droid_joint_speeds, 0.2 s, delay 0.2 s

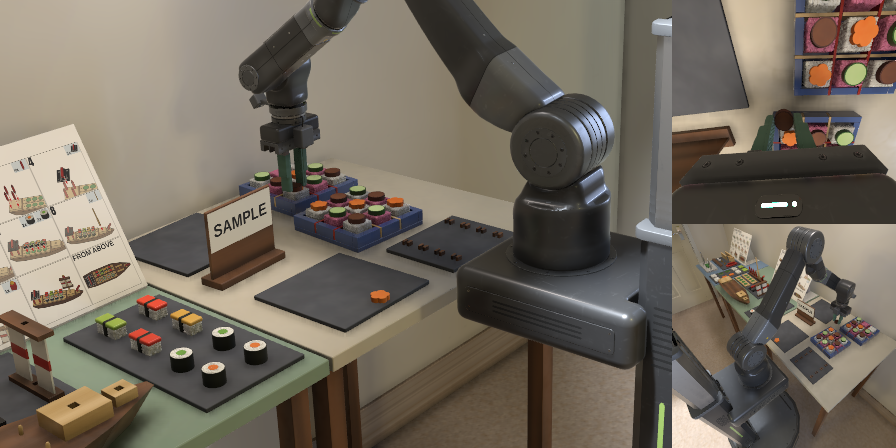R joints -5 54 72 0 54 5, 643 -14 85, 0 0 -100, 0 -100 0, 27. Torso joints 491. Base. Camera -763 1358 800, 64 -67 -38, -74 -67 -6

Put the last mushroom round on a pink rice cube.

[0.25, 0.47, -1.02, 0.01, 0.54, -0.26, 0.78, 0.000, 0.000, 0.000, 0.00]
